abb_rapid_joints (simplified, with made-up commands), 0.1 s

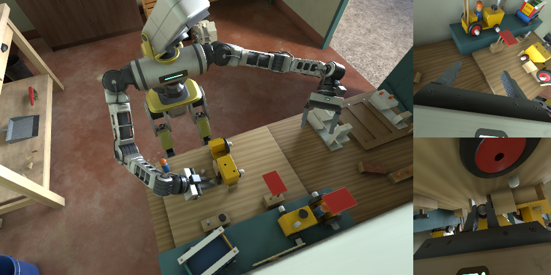R joints 41 14 -29 84 -105 84 127, 496 1 70, 1 79 -61, -100 1 0, 18. L joints 24 67 8 89 -82 79 -37, 493 436 218, 62 -48 -62, -61 -79 0, 90. Torso joints 369. Base. Camera 809 -86 918, -52 15 -84, 34 94 -5
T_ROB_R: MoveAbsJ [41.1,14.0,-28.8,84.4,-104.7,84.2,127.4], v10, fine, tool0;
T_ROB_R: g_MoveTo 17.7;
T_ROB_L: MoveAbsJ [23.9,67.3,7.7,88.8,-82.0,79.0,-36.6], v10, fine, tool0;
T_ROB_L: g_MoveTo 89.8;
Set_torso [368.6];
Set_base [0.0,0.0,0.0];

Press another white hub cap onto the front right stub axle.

T_ROB_R: MoveAbsJ [41.2,13.9,-28.9,84.4,-104.8,84.2,127.4], v10, fine, tool0;
T_ROB_R: g_MoveTo 8.8;
